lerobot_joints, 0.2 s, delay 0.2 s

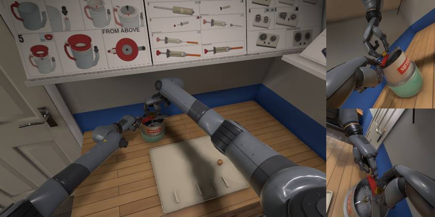R joints 52 28 -29 54 69 -63 -39, 741 -174 173, 1 1 -100, 60 80 1, 19, tips 17 30 123, 25 66 124, 6 65 124, -13 40 66. L joints 46 16 -56 59 52 -13 -4, 722 -71 119, 32 -34 -89, -61 64 -47, 0, tips 35 -77 94, 30 -110 121, 6 -40 65, -13 -37 60. Torso joints 839. Base. Camera 147 -27 744, 71 -25 -66, -33 -94 0
{"right_j1.pos": 51.8, "right_j2.pos": 27.9, "right_j3.pos": -29.2, "right_j4.pos": 54.4, "right_j5.pos": 68.7, "right_j6.pos": -62.9, "right_j7.pos": -39.4, "right_grip.pos": 20, "right_thumb_x.pos": 16.9, "right_thumb_y.pos": 30.1, "right_thumb_z.pos": 123.4, "right_index_x.pos": 25.3, "right_index_y.pos": 66.2, "right_index_z.pos": 124.3, "right_middle_x.pos": 5.6, "right_middle_y.pos": 65.4, "right_middle_z.pos": 124.3, "right_ring_x.pos": -13.1, "right_ring_y.pos": 40.4, "right_ring_z.pos": 66.2, "left_j1.pos": 46.5, "left_j2.pos": 15.6, "left_j3.pos": -55.9, "left_j4.pos": 59.0, "left_j5.pos": 52.0, "left_j6.pos": -13.0, "left_j7.pos": -4.4, "left_grip.pos": 0, "left_thumb_x.pos": 35.0, "left_thumb_y.pos": -77.1, "left_thumb_z.pos": 94.1, "left_index_x.pos": 29.5, "left_index_y.pos": -110.0, "left_index_z.pos": 120.6, "left_middle_x.pos": 5.6, "left_middle_y.pos": -40.4, "left_middle_z.pos": 64.5, "left_ring_x.pos": -13.0, "left_ring_y.pos": -37.3, "left_ring_z.pos": 59.5, "t1.pos": 839.4, "forward.pos": 0.0, "left.pos": 0.0, "turn_left.pos": 0.0}

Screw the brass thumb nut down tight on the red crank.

{"right_j1.pos": 41.9, "right_j2.pos": 25.2, "right_j3.pos": -28.3, "right_j4.pos": 69.3, "right_j5.pos": 34.8, "right_j6.pos": -59.3, "right_j7.pos": 10.2, "right_grip.pos": 2, "right_thumb_x.pos": 18.6, "right_thumb_y.pos": 42.5, "right_thumb_z.pos": 119.9, "right_index_x.pos": 25.3, "right_index_y.pos": 60.6, "right_index_z.pos": 123.5, "right_middle_x.pos": 5.6, "right_middle_y.pos": 59.4, "right_middle_z.pos": 122.3, "right_ring_x.pos": -13.2, "right_ring_y.pos": 40.4, "right_ring_z.pos": 61.5, "left_j1.pos": 47.5, "left_j2.pos": 15.1, "left_j3.pos": -56.9, "left_j4.pos": 57.1, "left_j5.pos": 53.3, "left_j6.pos": -13.8, "left_j7.pos": -4.8, "left_grip.pos": 0, "left_thumb_x.pos": 35.3, "left_thumb_y.pos": -77.3, "left_thumb_z.pos": 94.5, "left_index_x.pos": 28.6, "left_index_y.pos": -96.6, "left_index_z.pos": 124.5, "left_middle_x.pos": 5.6, "left_middle_y.pos": -40.2, "left_middle_z.pos": 64.6, "left_ring_x.pos": -12.8, "left_ring_y.pos": -37.5, "left_ring_z.pos": 59.8, "t1.pos": 838.1, "forward.pos": 0.0, "left.pos": 0.0, "turn_left.pos": 0.0}
